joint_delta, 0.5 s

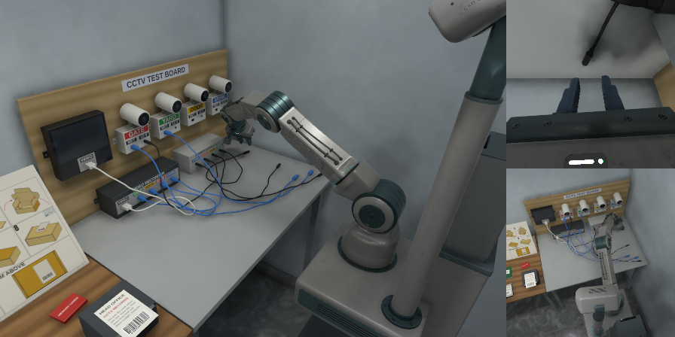R joints -1 59 -33 64 -6 45 69, 719 -298 62, 11 -57 -81, 98 20 0, 31. Torso joints 422. Base. Camera -84 785 717, 49 -71 -51, -81 -59 3

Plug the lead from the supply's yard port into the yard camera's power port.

R403580380559445397641500 B500500500
